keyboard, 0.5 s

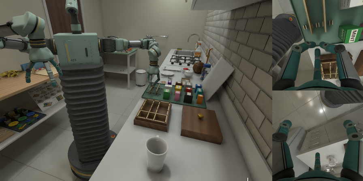R -422 249 624, -1 100 0, 96 1 27, 142, tips 0 -82 146, 71 41 146, -71 41 146. L 130 426 982, 0 100 0, 100 0 4, 13, tips 0 15 146, 12 -7 146, -12 -8 146. Base. Camera 533, 1 44 90, 100 -1 0

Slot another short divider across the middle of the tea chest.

R> x1 L> a3 f19 w40 e16
